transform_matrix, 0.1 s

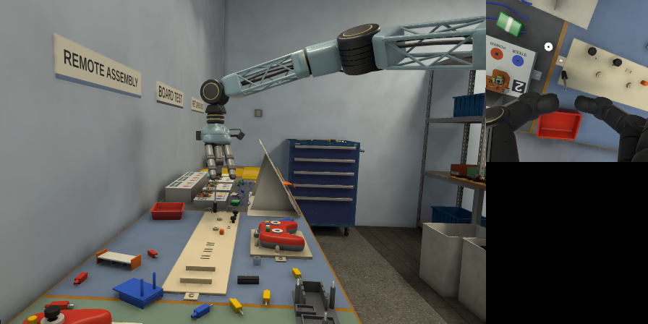R 586 -702 932, -1 6 -100, 0 100 6, 20, tips 0 -23 157, 30 124 157, 0 20 160, -30 125 157. Camera 775 347 1103, -26 -96 -11, -97 26 3
matrix: -1.000 -0.004 -0.008 0.586 -0.004 0.998 0.065 -0.702 0.008 0.065 -0.998 0.932; gripper: 0.020; thumb: 0.000 -0.023 0.157; index: 0.030 0.124 0.157; middle: 0.000 0.020 0.160; ring: -0.030 0.125 0.157

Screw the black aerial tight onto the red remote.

matrix: -1.000 -0.007 -0.006 0.587 -0.007 0.999 0.050 -0.702 0.006 0.050 -0.999 0.916; index: 0.030 0.125 0.157
